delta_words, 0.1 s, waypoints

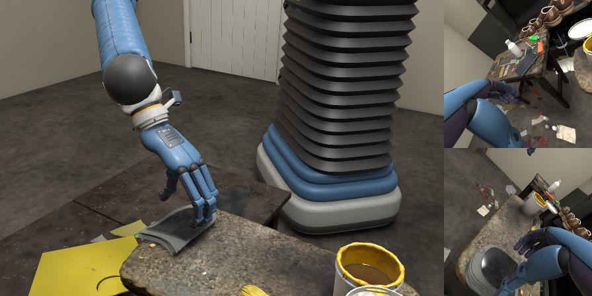R -66 407 583, 0 100 -1, 75 0 -66, 85, tips 15 -9 141, 23 91 142, 6 91 142, -10 92 138. L 445 280 511, 0 100 0, -21 0 98, 116, tips 15 27 139, 23 -111 142, 6 -111 142, -11 -112 137. Camera 458, 0 45 89, 100 -1 0

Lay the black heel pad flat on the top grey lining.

R left 14 up 57 away 12 ccw 1 open 1t500499500i500500500m500500500r500501500 L right 0 tipaway 0
